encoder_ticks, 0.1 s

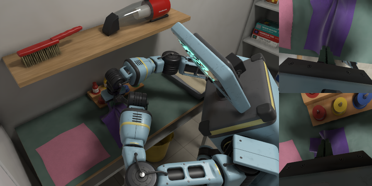R joints 135 1 -87 55 -103 95 -90, 684 -27 70, 22 -16 -96, -60 -80 -1, 2. L joints 134 32 -83 108 -93 85 -142, 546 82 71, 21 -16 -97, -61 -79 0, 2. Torso joints 191. Base. Camera 304 714 881, 22 -71 -67, -96 -29 -1
3590,2055,1054,2672,879,3132,1024,2,3572,2414,1099,3276,986,3019,435,2,191,0,0,2048

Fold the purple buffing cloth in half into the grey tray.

3618,2047,1065,2654,894,3158,1007,0,3599,2408,1121,3268,1017,3048,442,5,191,0,0,2048
